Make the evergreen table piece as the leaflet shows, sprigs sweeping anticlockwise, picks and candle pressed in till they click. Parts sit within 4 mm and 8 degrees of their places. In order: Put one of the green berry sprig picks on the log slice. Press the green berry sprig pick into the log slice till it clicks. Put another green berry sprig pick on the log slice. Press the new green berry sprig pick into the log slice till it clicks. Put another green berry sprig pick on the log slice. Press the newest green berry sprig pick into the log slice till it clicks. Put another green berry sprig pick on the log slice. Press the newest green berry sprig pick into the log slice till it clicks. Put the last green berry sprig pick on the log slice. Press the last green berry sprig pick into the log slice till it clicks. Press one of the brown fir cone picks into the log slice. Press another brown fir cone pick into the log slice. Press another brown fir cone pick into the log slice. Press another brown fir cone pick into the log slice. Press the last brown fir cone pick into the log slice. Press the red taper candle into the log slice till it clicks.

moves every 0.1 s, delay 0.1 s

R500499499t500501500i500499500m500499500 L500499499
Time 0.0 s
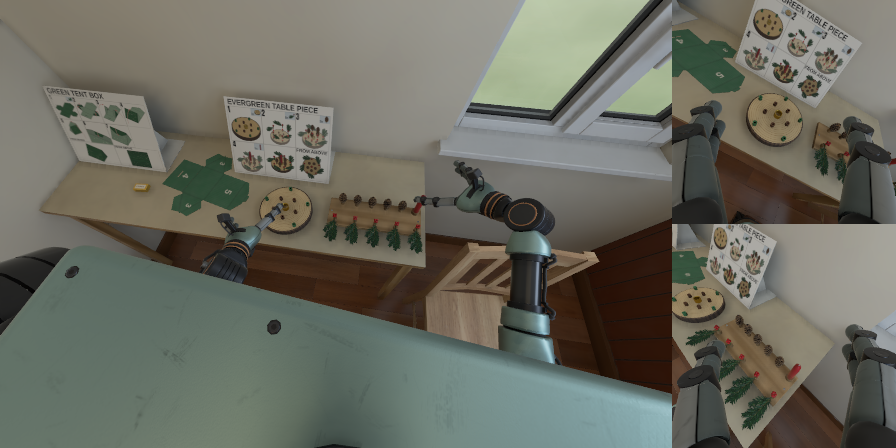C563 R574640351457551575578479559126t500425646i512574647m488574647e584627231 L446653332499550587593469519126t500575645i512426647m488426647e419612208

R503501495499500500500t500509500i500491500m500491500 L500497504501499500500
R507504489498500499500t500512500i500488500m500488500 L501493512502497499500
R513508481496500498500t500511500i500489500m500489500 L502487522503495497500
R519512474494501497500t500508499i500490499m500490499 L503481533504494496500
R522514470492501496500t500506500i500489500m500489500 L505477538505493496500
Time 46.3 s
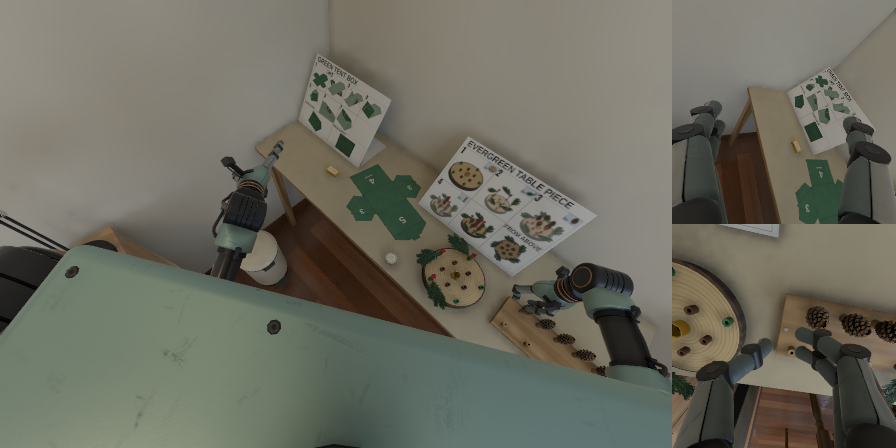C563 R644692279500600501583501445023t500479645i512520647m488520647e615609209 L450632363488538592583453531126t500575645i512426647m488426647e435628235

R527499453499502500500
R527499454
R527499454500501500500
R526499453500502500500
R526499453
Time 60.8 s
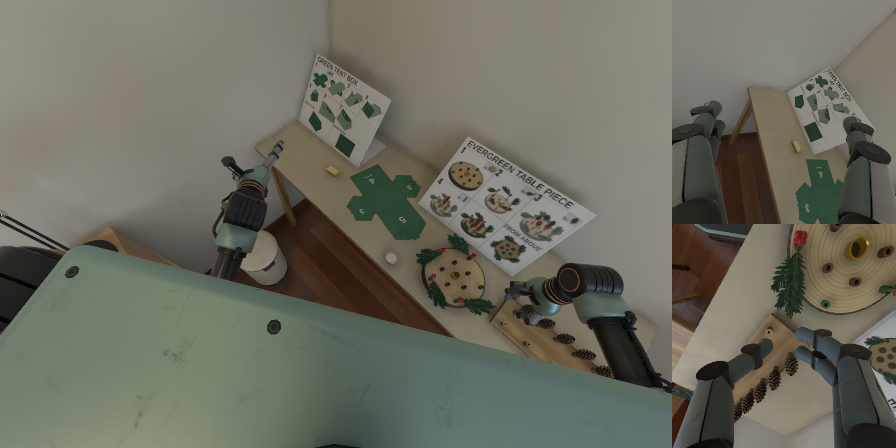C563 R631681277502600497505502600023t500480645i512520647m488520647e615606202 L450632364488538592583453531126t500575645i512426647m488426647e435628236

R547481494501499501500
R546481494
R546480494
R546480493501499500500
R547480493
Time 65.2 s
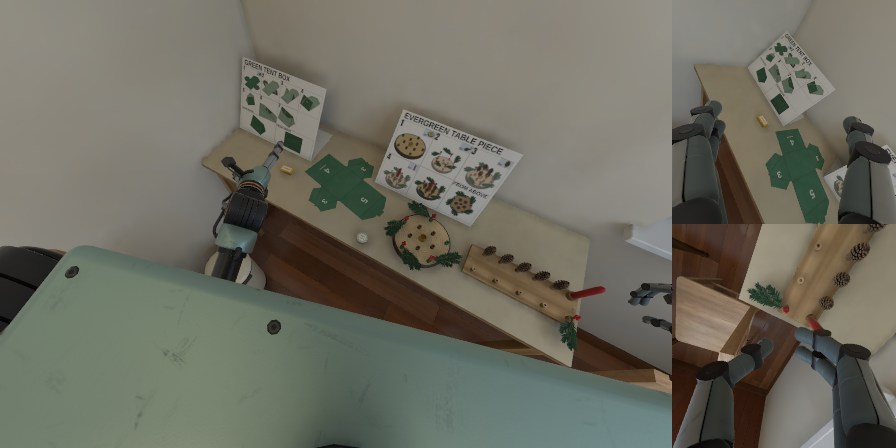C563 R690658271500600500502500600023t500480645i512520647m488520647e634584216 L450633364487538592583453531126t500575645i512426647m488426647e435628235

R498522499e499523502 L499523499e501521500
R499526500e498526503 L499526500e501521499
R499522500e499523502 L499523500e501520499
R499519500e500521501 L498520499e500520500
R499518499e500521500 L498519498e500521500
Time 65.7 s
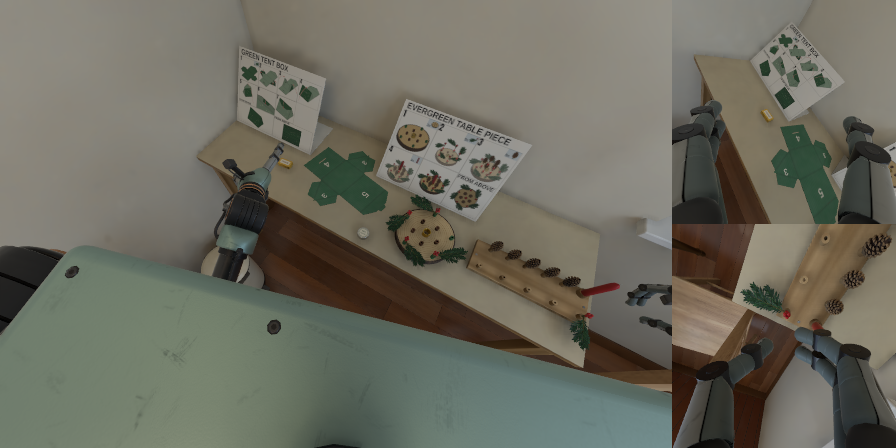C563 R690660271500600500502500600023t500480645i512520647m488520647e633585216 L450634364487538592583453531126t500575645i512426647m488426647e435628235

R498518499e500521500 L498519499e501521501
R498518498e500520500 L499519499e501521501
R499519499e500521500 L499520500e501521500
R499519500e500521501 L499520499e501521500
R499518500e500520500 L499519499e501520500
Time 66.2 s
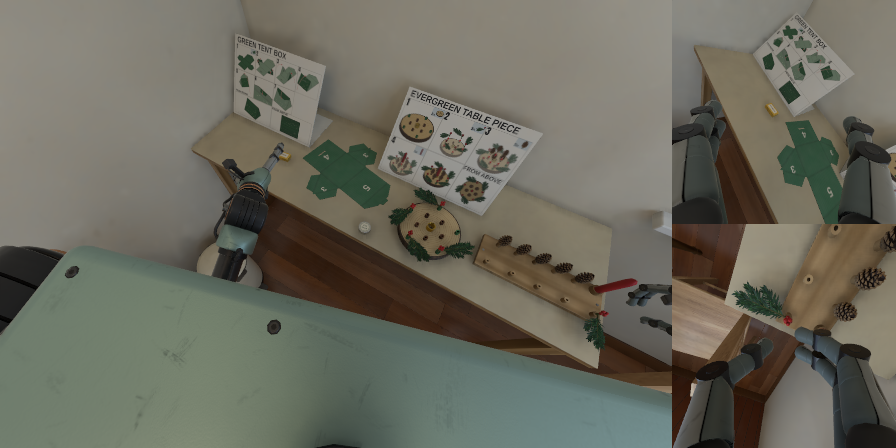C563 R690660271500600500502500600023t500480645i512520647m488520647e634585216 L450634364487538592583453531126t500575645i512426647m488426647e435628235

R499518499e500520500 L499519499e500521500
R498516499e501519499 L498517499e500521501
R498512499e502515498 L498512499e500520502
R499505499 L499506500
hold
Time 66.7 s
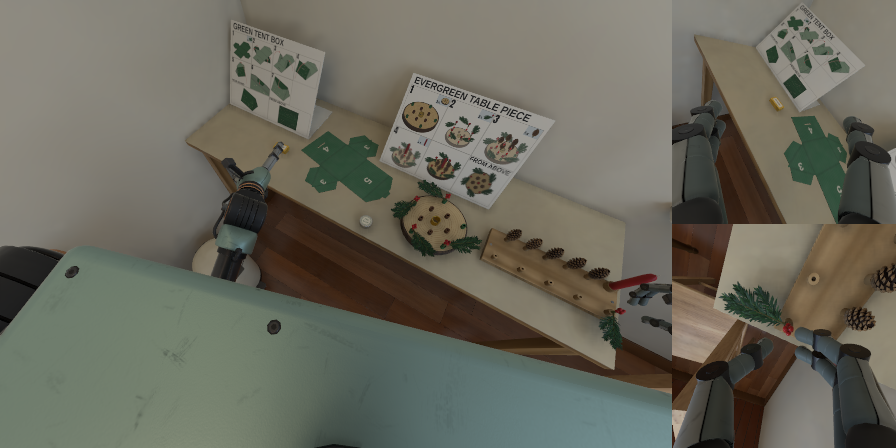C563 R690658271500600500502500600023t500480645i512520647m488520647e634584216 L450632363487538592583453531126t500575645i512426647m488426647e435628235

hold
hold
hold
R499507500
R500516501
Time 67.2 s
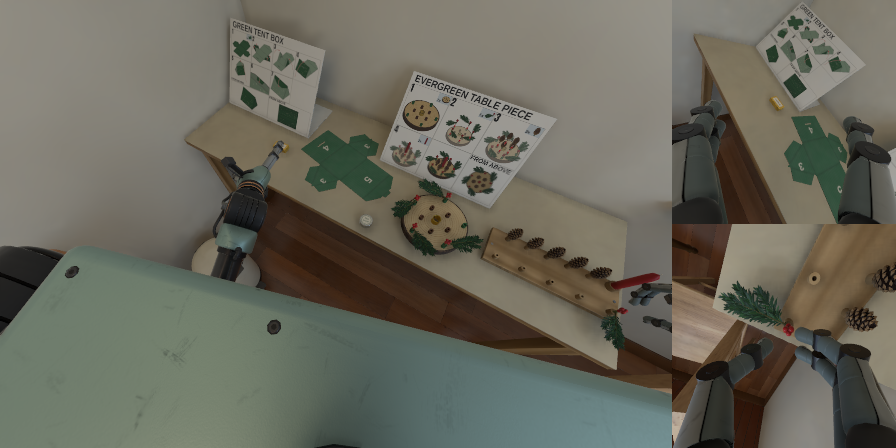C563 R690658271500600500502500600023t500480645i512520647m488520647e634584216 L450632364487538592583453531126t500575645i512426647m488426647e435628236

R500520502
R500519501
R499517500
R499514499
R499506500
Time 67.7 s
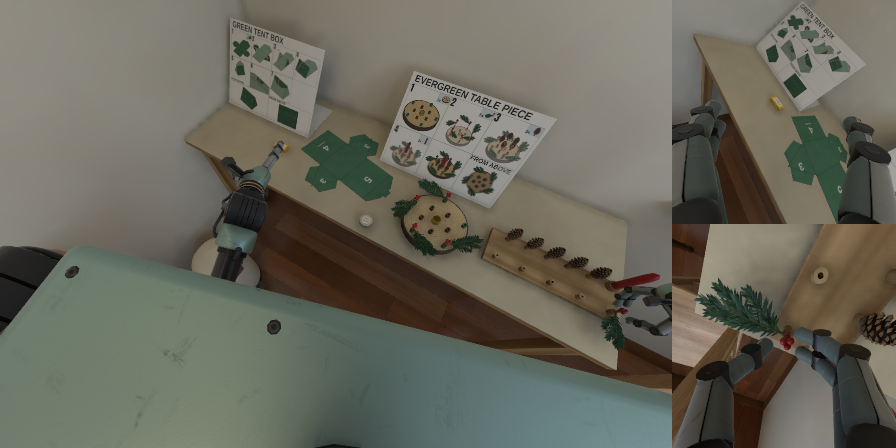C563 R690669272500600500502500600023t500480645i512520647m488520647e631591222 L450632364487538592583453531126t500575645i512426647m488426647e435628235

R499501499
hold
Rt500504500i500496500m500496500
Ri500495500m500495500
Rt500504500i500495500m500495500
Rt500504500i500495500m500495500
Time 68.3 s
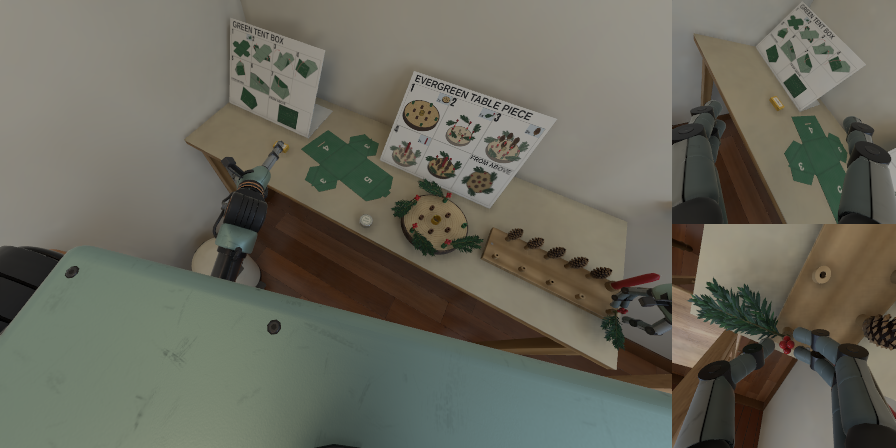C563 R690670272500600500502500600018t500482645i512517647m488517647e630592223 L450632364487538592583453531126t500575645i512426647m488426647e435628236

Rt500504500i500495500m500495500
Rt500504500i500495500m500495500
Rt500504500i500495500m500499500
Rt500501499i500498499m500498499
Rt500505498i500496498m500495498
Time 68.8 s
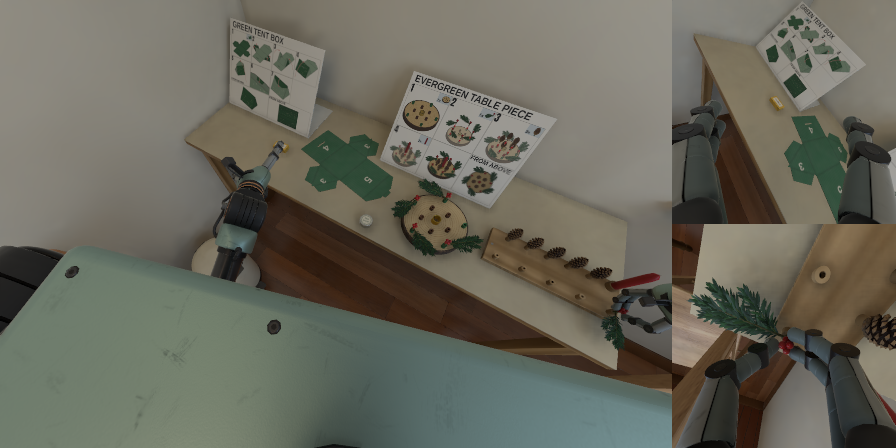C563 R690670272500600500502500600008t500487646i512512647m488512647e630592223 L450632364487538592583453531126t500575645i512426647m488426647e435628235

Rt500507497i500494497m500493497
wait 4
R499498499
hold
hold
R499496499498500500500
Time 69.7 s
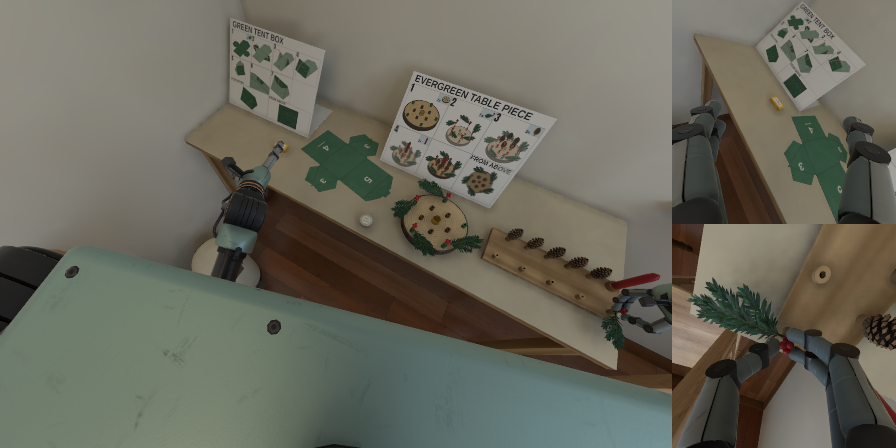C563 R690670272500600500502500600006t500488645i512511646m488512646e630592223 L450632364487538592583453531126t500575645i512426647m488426647e435628235

R499495500497500500500
R499493500497500500500
R498493500497500500500
R499492500
R499489499
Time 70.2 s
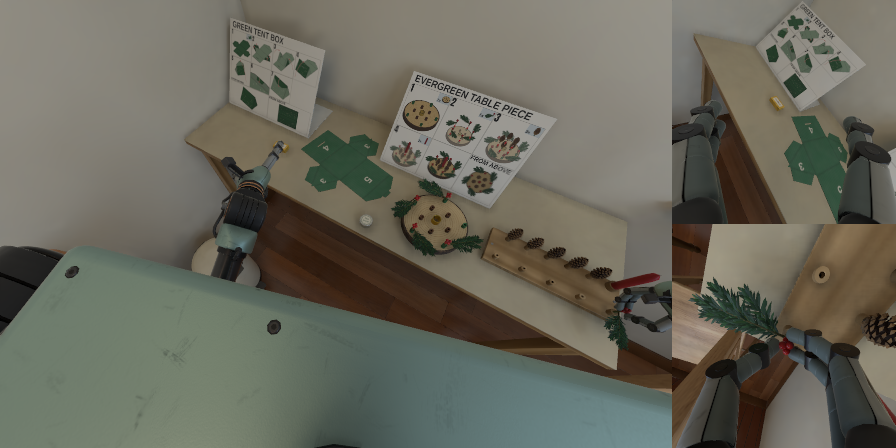C563 R690668272500600496502504600006t500488645i512511646m488512646e630592225 L450632364487538592583453531126t500575645i512426647m488426647e435628235

R499483499
R497477501
R494473504500501500500
R490474508500503500500
R483480514500508500500
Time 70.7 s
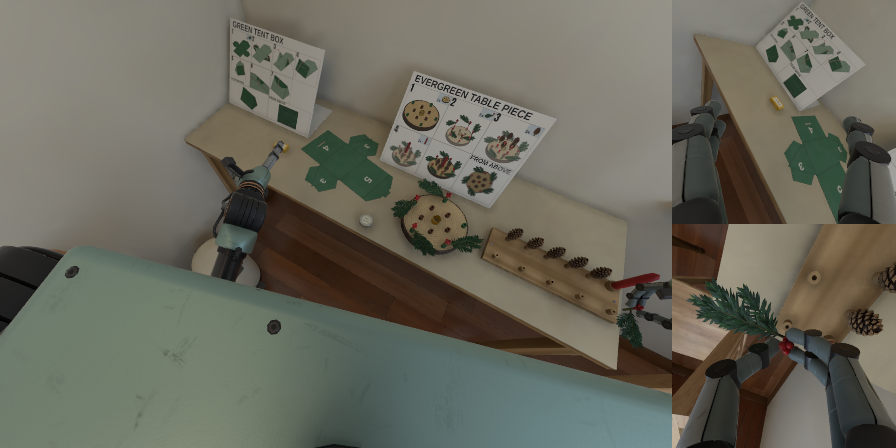C563 R689659273500600495503505600006t500488645i512511646m488512646e632588221 L450632364487538592583453531126t500575645i512426647m488426647e435628236

R478488518500513500500
R476494521501516500500
R475497523501518500500
R475499522500518500500
R476499520500519501500t500507497i500494498m500494498
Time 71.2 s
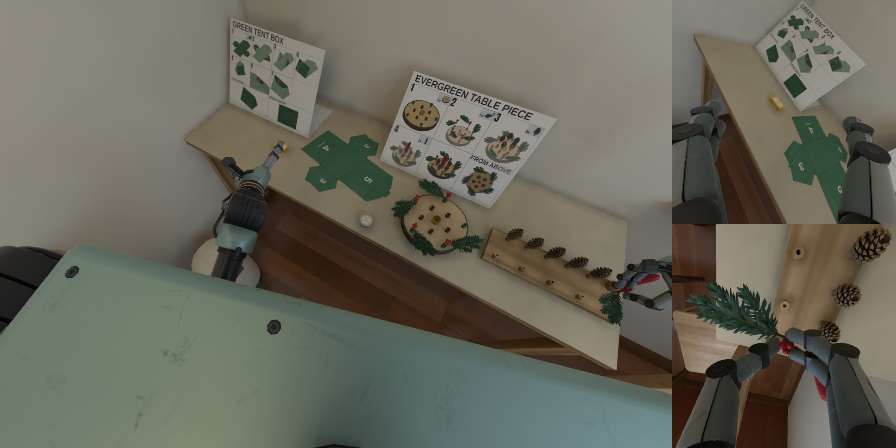C563 R679653283499600496527504596006t500488645i512511646m488512646e632589222 L450632364487538592583453531126t500575645i512426647m488426647e435628236

R478498520500519501500
R479499519500518500500
R479499518500518500500
R480499517500519500500
R481498517500519500500
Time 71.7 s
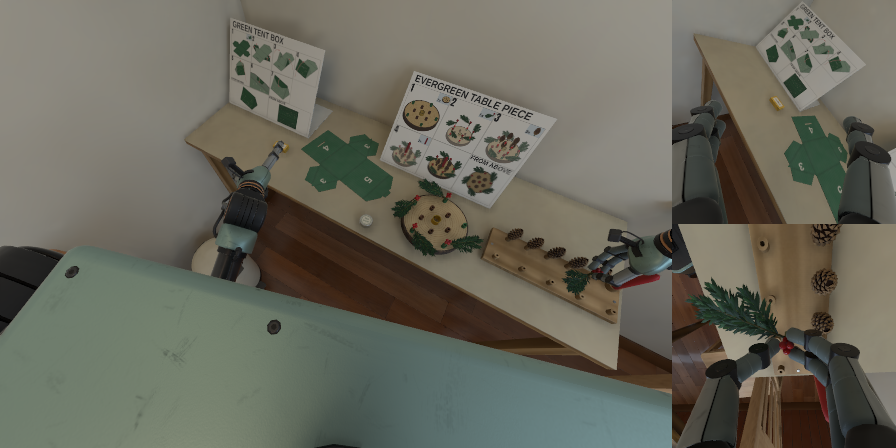C563 R667653294497600496558505581006t500488645i512511646m488512646e627596228 L450632363487538592583453531126t500575645i512426647m488426647e435628235

R481499516500518500500
R481499516501518500500
R481498515500518499500
R481498516500519500500
R481499516500519500500
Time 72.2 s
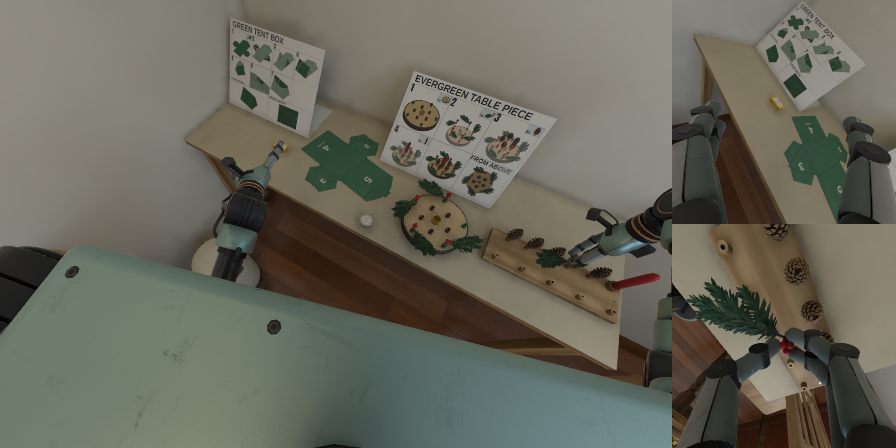C563 R657653303496600497583505556006t500488645i512511646m488512646e622601235 L450632363487538592583453531126t500575645i512426647m488426647e435628235

R482499515500518500500
R482498516500518500500 L499499499
R482498516500519500500
R481499515500519500500
R482499515501518500500
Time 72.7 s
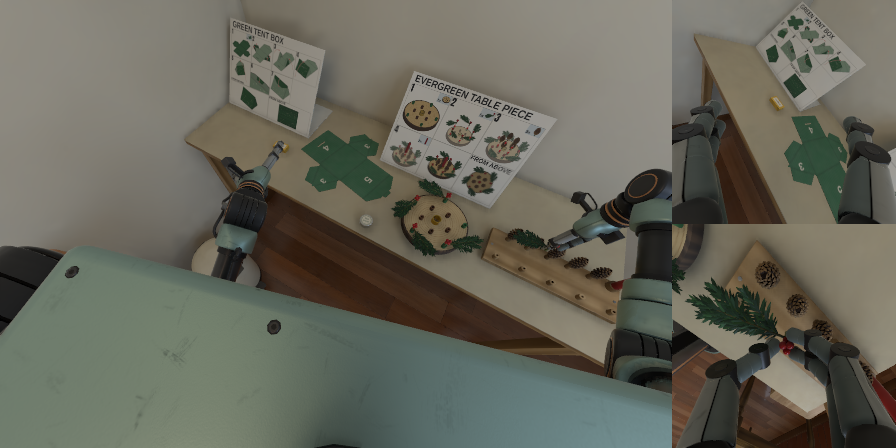C563 R647653312495600498597505524006t500488645i512511646m488512646e617605242 L450632363487538592583453531126t500575645i512426647m488426647e435628235

R483499515500518500500
R482499515500518499500
R481499516500519500500
R482499516500519500500
R482498516500518500500
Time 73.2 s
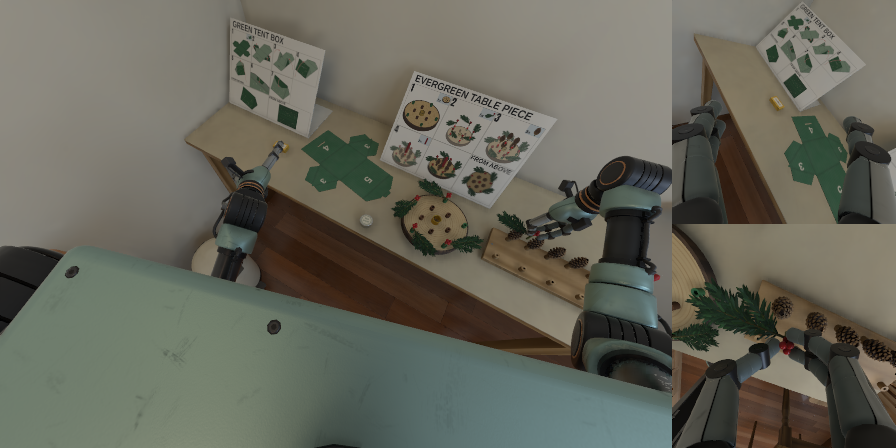C563 R638653321495600500599505488006t500488645i512511646m488512646e610608249 L450632363487538592583453531126t500575645i512426647m488426647e435628235

R481499516500518500500
R481499516500518500500
R481498516501518499500
R481499516501519499500
R480499517500518500500
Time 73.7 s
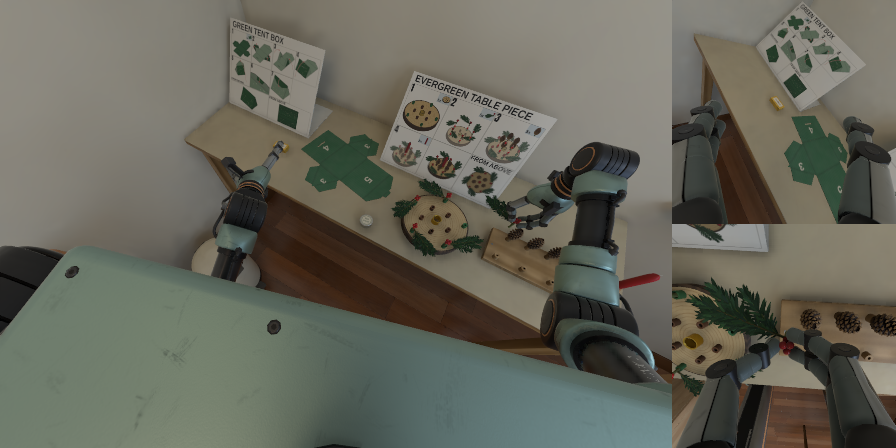C563 R628653331496600502589504455006t500488645i512511646m488512646e602610257 L450632363487538592583453531126t500575645i512426647m488426647e436628235

R479499518500518500500
R479499519500518500500
R478498520501519500500
R477498520500519500500
R476499521500518500500
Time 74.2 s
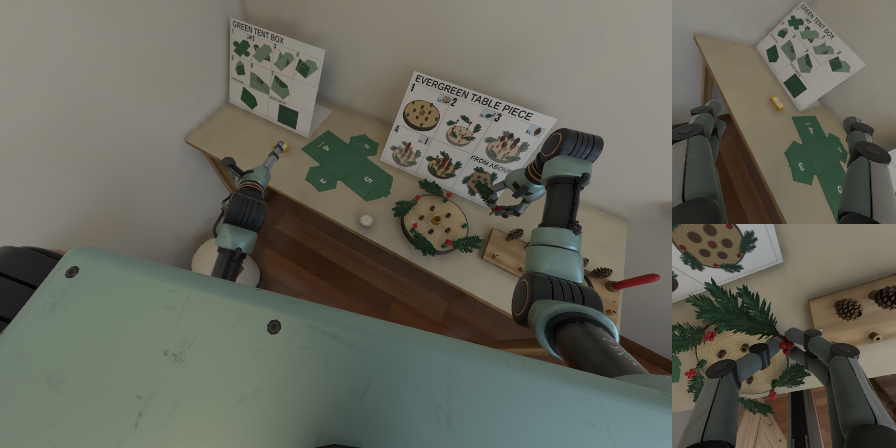C563 R617653341497600503568504427006t500488645i512511646m488512646e593610265 L450632363487538592583453531126t500575645i512426647m488426647e436628235

R475499522500517500500
R475499522501516500500
R481499517501512500500
R489499509500507500500
R495498503
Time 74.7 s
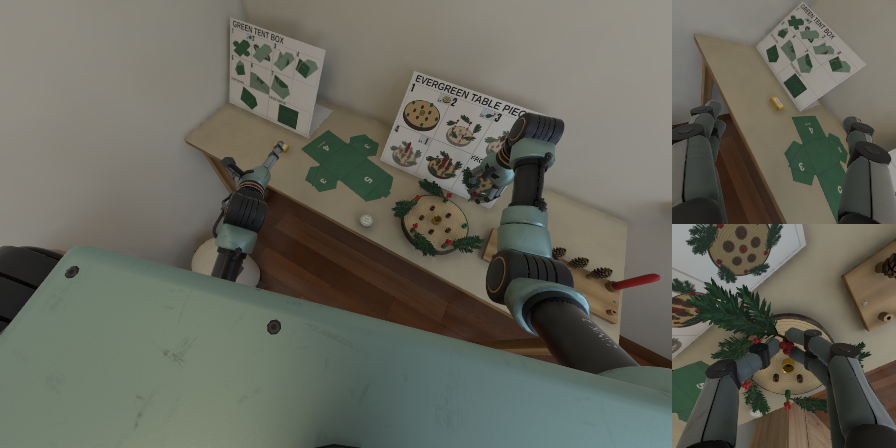C563 R604653353498600504543505410006t500488645i512511646m488512646e583606275 L450632363487538592583453531126t500575645i512426647m488426647e436628235

hold
hold
hold
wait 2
R501500499
hold
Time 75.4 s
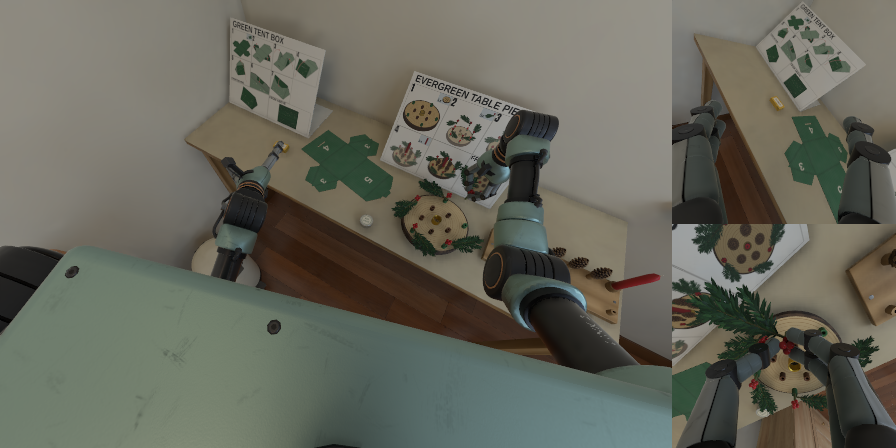C563 R603653354498600504541504409006t500488645i512511646m488512646e582606276 L450632363487538592583453531126t500575645i512426647m488426647e436628235

hold
hold
B498504495
B493514481
B487526465
B484532457
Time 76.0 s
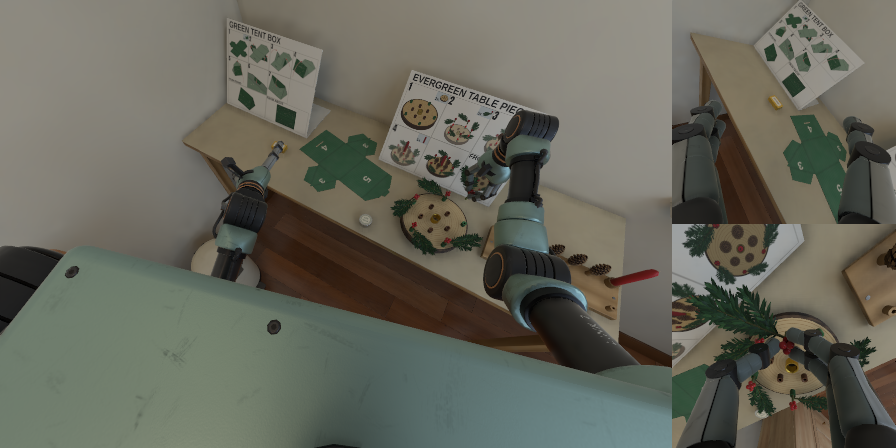C563 R603654354497600504541504409006t500488645i512511646m488512646e581606275 L449632363487538592583453531126t500575645i512426647m488426647e434628234

B486528463
B492516479
hold
hold
hold
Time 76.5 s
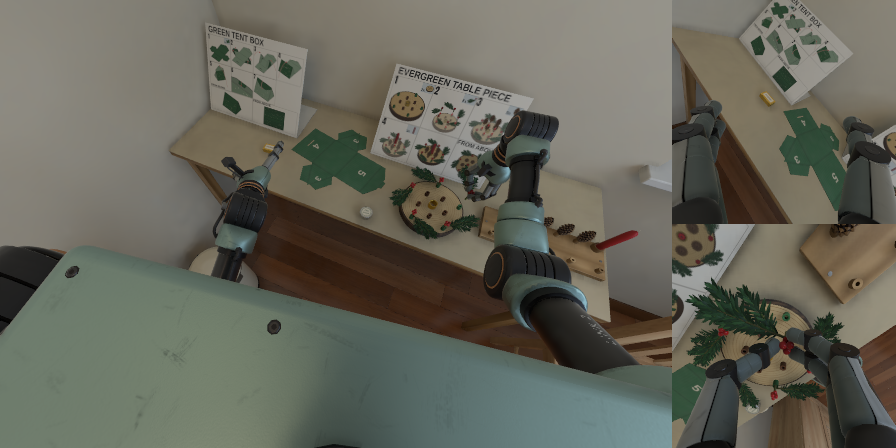C563 R605653355498600504541504409006t500488645i512511646m488512646e585606277 L451633364488538592582452531126t500575645i512426647m488426647e439628236

hold
hold
hold
hold
hold
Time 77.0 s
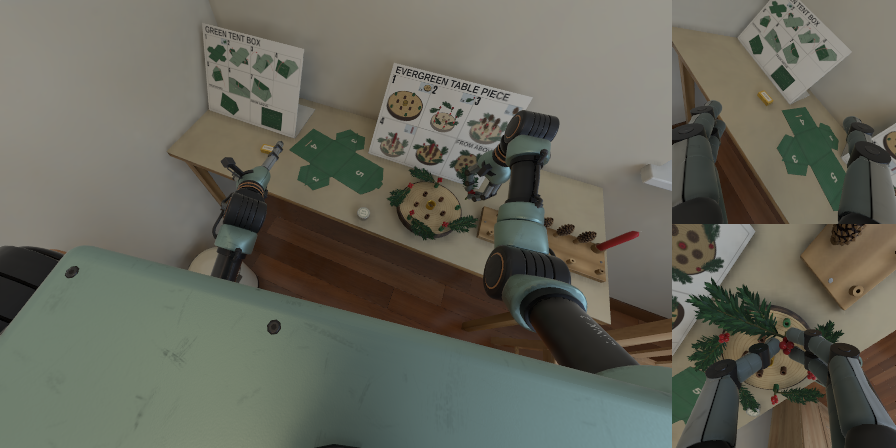C563 R604653354498600504541505409006t500488645i512511646m488512646e583606276 L450632363487538592583453531126t500575645i512426647m488426647e436628235

hold
R500506500500501500500
R499511500499501499500
R499514500499501499500
R499516500
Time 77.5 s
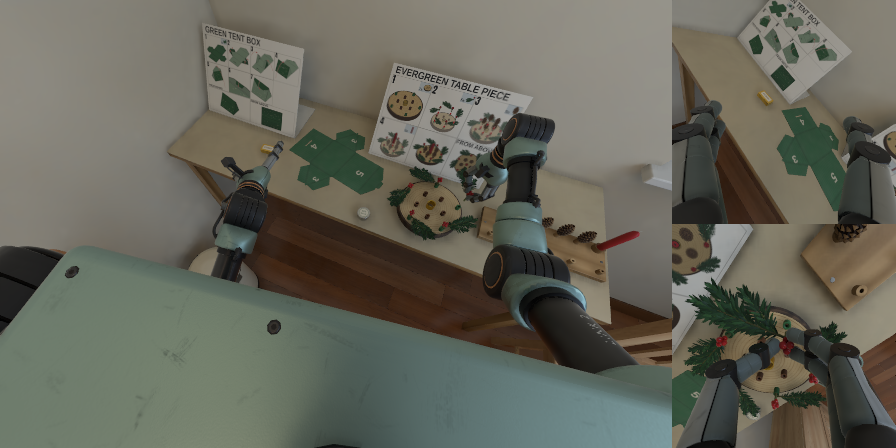C563 R603656354498600503540503408006t500488645i512511646m488512646e582606276 L450632363487538592583453531126t500575645i512426647m488426647e435628235

R500515499
R500512499
R500508499
R500506499
R500504499
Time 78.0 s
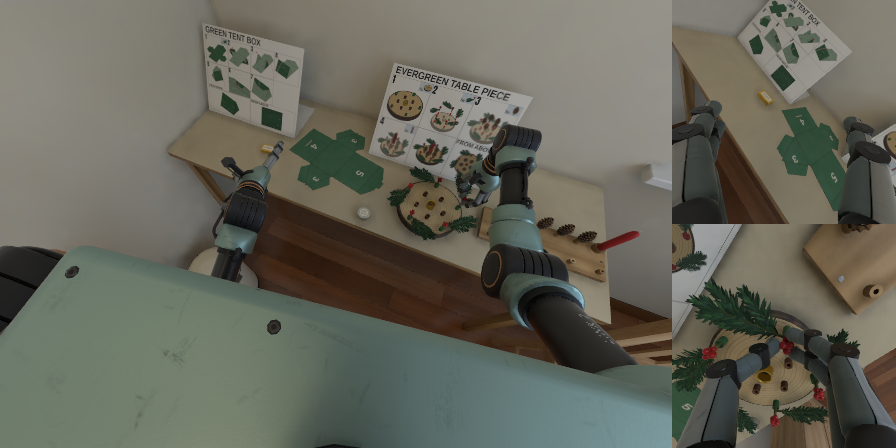C563 R603664354499600503539503408006t500488645i512511646m488512646e581606276 L450632363487538592583453531126t500575645i512426647m488426647e436628235

R500504499
R500502499
hold
hold
R500502499
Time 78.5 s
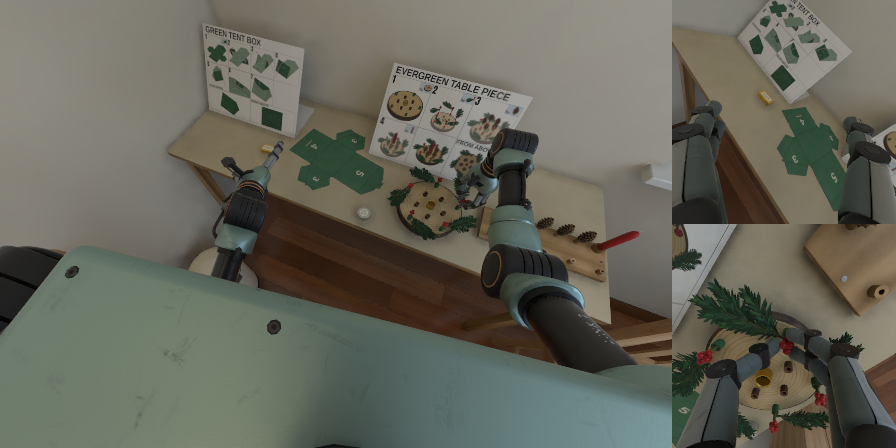C563 R603666354499600503539503408006t500488645i512511647m488512646e582606276 L450632363487538592583453531126t500575645i512426647m488426647e436628235

R500504499t500508497
hold
Rt500507497i500495498m500495498
Rt500502499i500498499m500498499
R500500499t500499500i500501500m500501500
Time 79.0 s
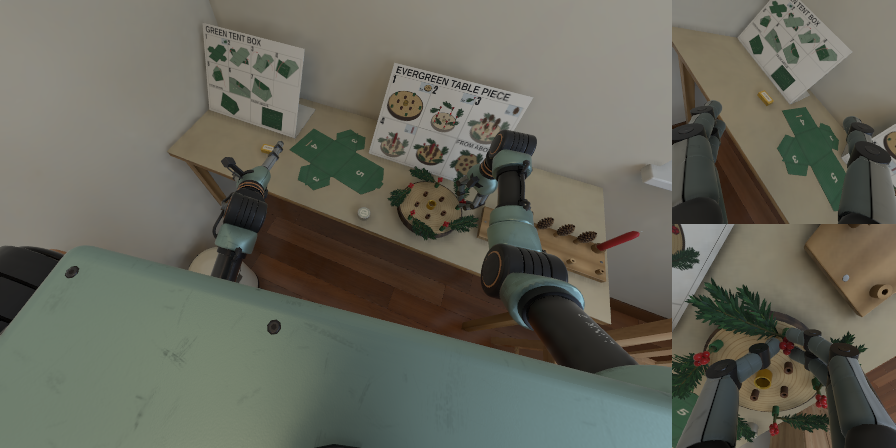C563 R603667355499600503539503408006t500488645i512510646m488512646e582606276 L450632363488538592583453531126t500575645i512426647m488426647e436628235

Rt500498500i500502500m500502500
Rt500497500i500504500m500503500
Rt500496500i500505500m500504500
Rt500494500i500507500m500506500
hold
hold
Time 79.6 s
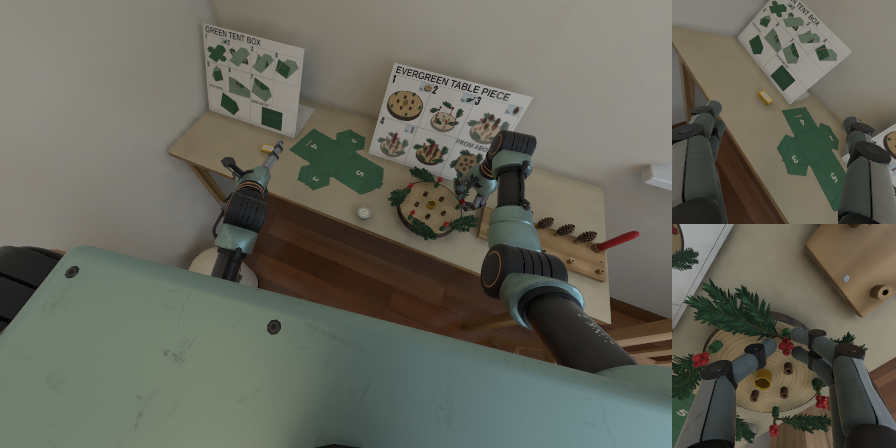C563 R603667354499600503539503408016t500483645i512516646m488516647e581606276 L450632363487538592583453531126t500575645i512426647m488426647e436628235

hold
R500497499
R500491499
R499484501
R496484507
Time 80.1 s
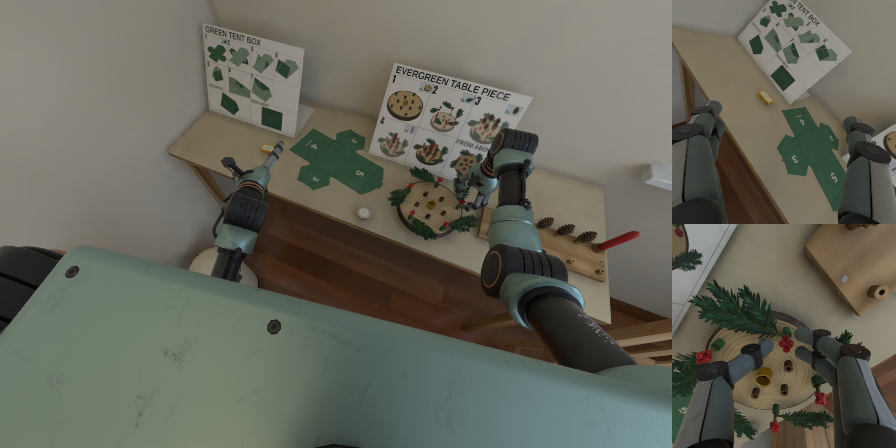C563 R603665355499600503539503408023t500480645i512519646m488520647e581606276 L450632363487538592583453531126t500575645i512426647m488426647e436628235

R493489512
R495496509
R498503502
R499507499
R500508498
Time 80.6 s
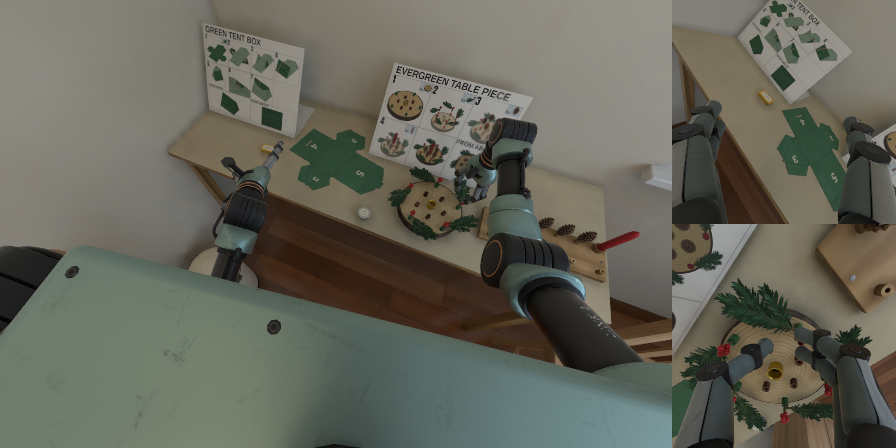C563 R602663358499600503539503408022t500480645i512519646m488519646e581602280 L450632363488538592583453531126t500575645i512426647m488426647e436628235

R500510498
R500513499
R500516499
R500518499i500503502m500502503
R500519499
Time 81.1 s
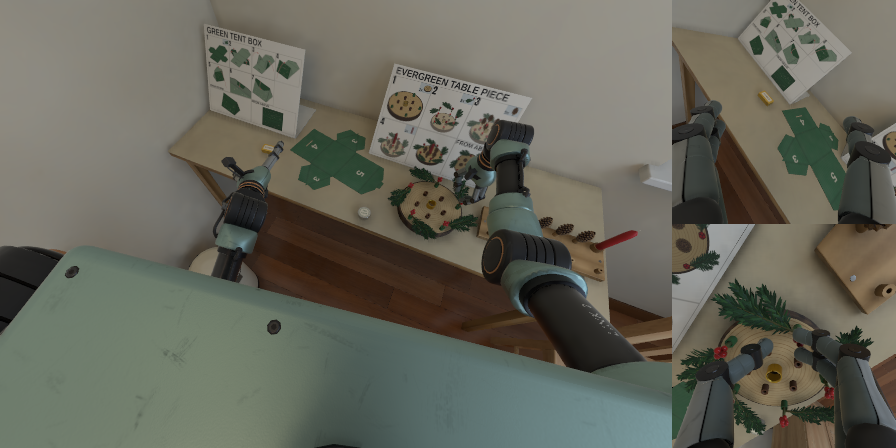C563 R602664360499600503539503408021t500480645i512517645m488518644e582601283 L450632364488538592583453531126t500575645i512426647m488426647e437628237

R499518499
Ri500505502m500503505
Rm500503506
Ri500506502
Ri500506502m500504506
R500517498t500495501i500512502m500510507
R500508498t500492500i500516501m500514506
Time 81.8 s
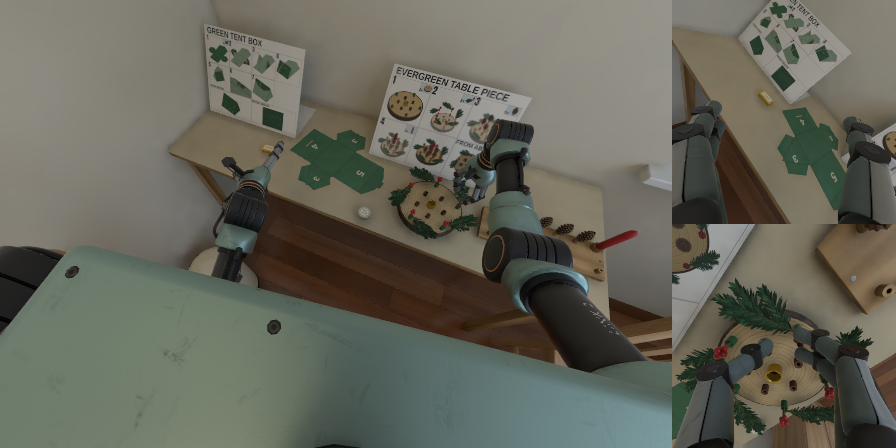C563 R602664360499600502540502408022t500479645i512518647m488519644e582600283 L450632364488538592583453531126t500575645i512426647m488426647e437628237

R500497498t500493500i500517501m500515506
R501483497501500497500i500511500m500516505
R502470495503499493500i500499499m500515503
R505469491506497489500i500495499m500500498
R510479488507496485500i500494499m500494496
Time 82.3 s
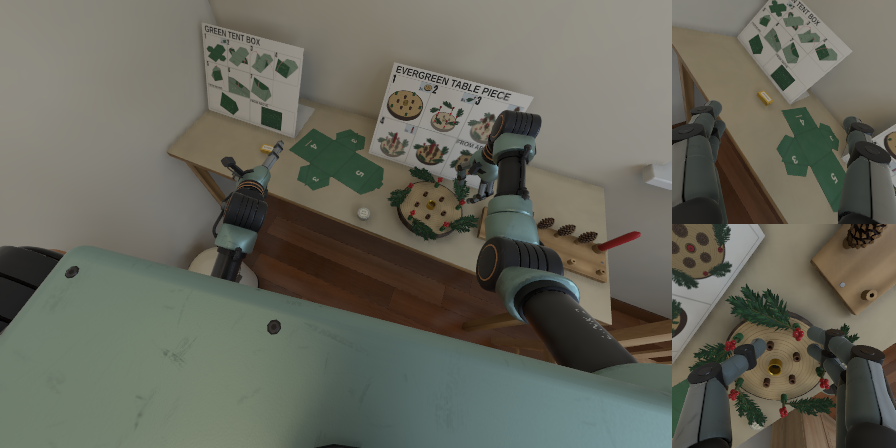C563 R602655358506600505541502409044t500472645i512532647m488535651e579604278 L450632363487538592583453531126t500575645i512426647m488426647e435628234

R513490488507496484500m500493496
R515496489507496484500i500498500m500496498
R516499489508496484500
R515500489508496484500
R515500488508496484500
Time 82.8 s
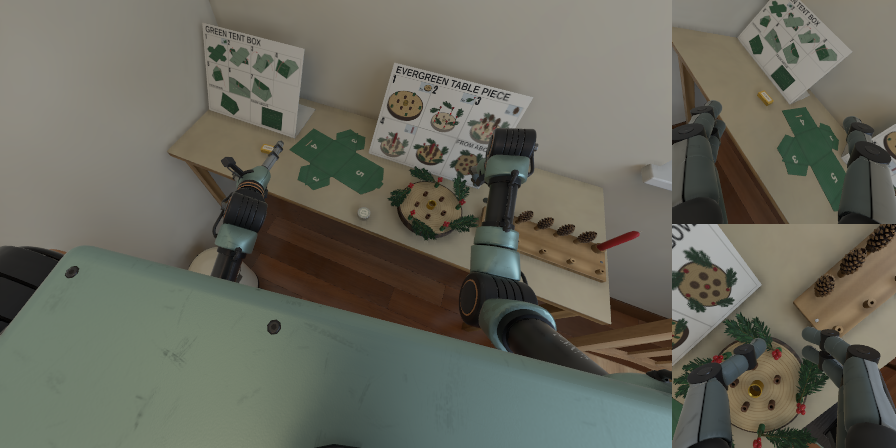C563 R611651352534592521549502413038t500472645i512527647m488527647e574615266 L450632363487538592583453531126t500575645i512426647m488426647e436628235

R515500488509496484500
R515501488509496484500
R515502488509496484500
R517504488509497484500
R519506489509497485500
